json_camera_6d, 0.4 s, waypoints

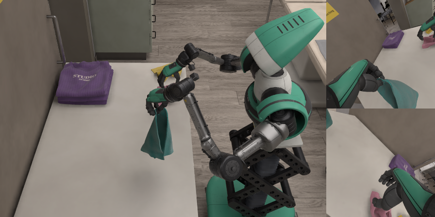R 33 -114 1873, -2 74 67, -99 10 -13, 50, tips 15 14 124, 20 79 125, 4 79 126, -13 80 122, -28 82 109. L -18 6 1431, -7 70 71, 78 48 -39, 0, tips 9 -45 123, 20 -55 125, 0 -57 128, -13 -50 122, -27 -50 109. Base. Camera 2139, 1 -74 -67
{"right": {"position": [0.033, -0.114, 1.873], "rotation": [0.162, 0.660, -0.733, -0.987, 0.096, -0.132], "gripper": 0.050, "thumb": [0.015, 0.014, 0.124], "index": [0.020, 0.079, 0.125], "middle": [0.004, 0.079, 0.126], "ring": [-0.013, 0.080, 0.122], "little": [-0.028, 0.082, 0.109]}, "left": {"position": [-0.018, 0.006, 1.431], "rotation": [0.616, -0.530, 0.582, 0.784, 0.483, -0.390], "gripper": 0.000, "thumb": [0.009, -0.045, 0.123], "index": [0.020, -0.055, 0.125], "middle": [0.000, -0.057, 0.128], "ring": [-0.013, -0.050, 0.122], "little": [-0.027, -0.050, 0.109]}, "base": [0.000, 0.000, 0.000]}

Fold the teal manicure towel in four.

{"right": {"position": [0.033, -0.115, 1.875], "rotation": [0.162, 0.658, -0.735, -0.987, 0.096, -0.132], "gripper": 0.050, "thumb": [0.015, 0.014, 0.124], "index": [0.021, 0.079, 0.125], "middle": [0.004, 0.079, 0.126], "ring": [-0.013, 0.079, 0.121], "little": [-0.028, 0.082, 0.109]}, "left": {"position": [-0.018, 0.003, 1.433], "rotation": [0.616, -0.529, 0.584, 0.784, 0.481, -0.392], "gripper": 0.000, "thumb": [0.020, -0.082, 0.100], "index": [0.020, -0.035, 0.115], "middle": [0.005, -0.038, 0.119], "ring": [-0.012, -0.048, 0.121], "little": [-0.027, -0.050, 0.109]}, "base": [0.000, 0.001, -0.001]}
